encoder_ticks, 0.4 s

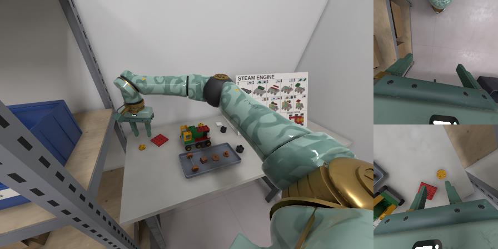R joints 114 29 -97 72 -118 109 -126, 634 -193 85, -1 0 -100, 72 69 -1, 46. L joints 75 140 -54 139 147 -99 95, 225 463 152, 0 -1 -100, -86 50 0, 110. Torso joints 182. Base. Head -42 36. Camera 205 -58 430, 60 -54 -59, -67 -74 0
3341,2375,949,2864,710,3291,611,46,2903,3637,1434,3626,3717,925,3124,110,182,0,0,2048,1570,2457

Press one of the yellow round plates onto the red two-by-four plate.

3291,2335,940,2823,709,3229,539,46,2904,3637,1433,3626,3717,925,3123,110,183,0,0,2048,1570,2456
